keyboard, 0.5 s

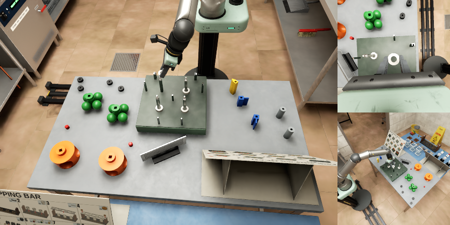R -77 717 715, -42 91 2, 6 0 100, 31. Base. Camera 912, -6 82 57, 100 7 0

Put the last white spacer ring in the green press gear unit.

> a11 f8 w4 e2 x8
